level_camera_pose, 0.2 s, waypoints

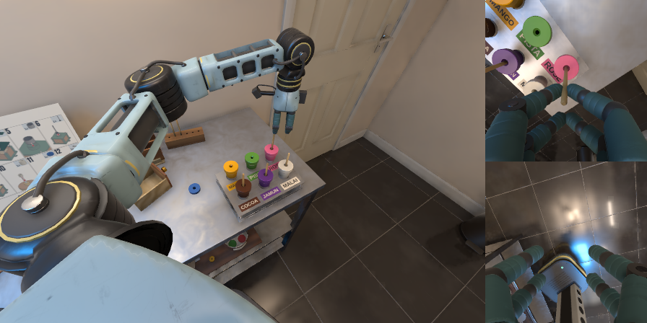R 613 446 4, 1 100 0, 25 0 -97, 48, tips 19 -32 131, 19 32 132, -19 32 131, -19 -32 131. L 118 386 456, 3 100 -2, 17 1 99, 1, tips 19 7 132, 19 -10 132, -19 -6 131, -19 6 131. Base. Head 36 50. Camera 1421, 0 77 64, 100 0 0
R653611251501600500525500403048t500500500i500500500m500500500r500500500 L529597364503600498517501599001t500500500i500500500m500500500r500500500 B500500500 E500500

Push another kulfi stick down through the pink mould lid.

L530606364503600498517501599000t500494498i500509497m500505498r500495498
